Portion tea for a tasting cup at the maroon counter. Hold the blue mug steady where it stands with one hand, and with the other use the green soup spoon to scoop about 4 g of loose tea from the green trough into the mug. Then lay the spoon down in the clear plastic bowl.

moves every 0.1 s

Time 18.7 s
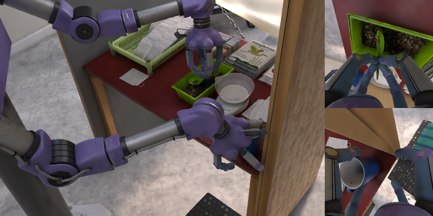C544 R541729434548585522424553462123t500424678i567500679m500567679r430501679 L518716519506595470477530592006t500513675i513499675m503488675r489501674

Rt500508500i493500499m500493499r511497499 L516496518499484490500t499497498i486501491m496517489r518492487
Ri495500499m500495499r510497499 L516497518499484490500t499497498
Rt500506500i499500500m500499500r507497500 L515498518499484490500t499496498i485501490m496518488r519492486
Rt500505500i503500501m500503501r505497500 L516499518499484489500t499494497i482501488m496521486r522492484
Rt500504500i504500501m500504501r504496500 L515502517499485490500t498492495i479501485m496523483r524492481
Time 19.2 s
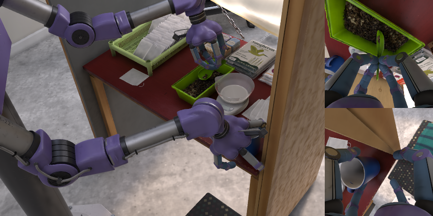C544 R541729434548585522424553462118t500425679i563500678m500563678r431502679 L527714529531592474457537582005t500513675i513499675m503488674r489501674

Rt500503500i504500500m500504500r503497500 L512506515499486491500t498491495i478501484m496525482r525492480
Ri503500500m500503500 L508511511499490493500t498492495
Ri503500500m500503500r503497500 L503517504499495496500t498492495i479502486
Rt500503500 L498516499499498498500t498494496i482502488m496520486r522491483
Rt500504500i501500500m500501500 L492512494498500499500t498498499i487502492m495515490r517491488
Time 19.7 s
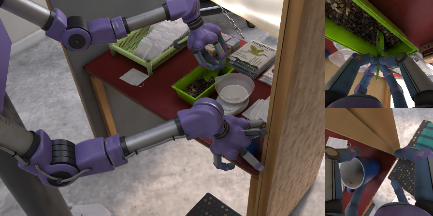C544 R541729434548585522424553462123t500424679i567500679m500567679r430501679 L531720534543588478449543574005t500512675i513499675m503488674r490501673

Rt500506500i496500500m500496500r508497499 L488506491497500499500t498498499m495516489
Rt500508500i493500499m500493499r511497499 L487503490497500499500t498498499i486501491m496517489
Rt500509500i493500499m500493499r512498499 L487501490497501499500t498497498i485501490m496519487r519492486
Rt500507500i497500500m500497500r509497499 L488500490496502499500t498498499i486501491m496517489r518492487
Rt500506500i502500500m500502500r506497499 L488500491494502500500t498498499
